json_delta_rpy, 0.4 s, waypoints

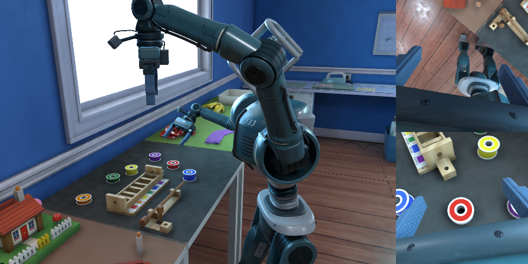R 382 -524 147, 61 51 -61, 71 -70 12, 110. L 420 233 531, 0 0 -100, 0 -100 0, 110. Base. Camera 356 1055 694, -6 -95 -31, -100 7 -1

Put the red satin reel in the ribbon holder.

{"right": {"position": {"x": -27.9, "y": -15.7, "z": -11.2}, "rotation": {"roll": 0.7, "pitch": 7.7, "yaw": -1.1}}, "left": {"position": {"x": 0.1, "y": -0.1, "z": 0.0}}, "base": {"forward": -0.2, "left": 0.0, "turn_left": 0.0}}
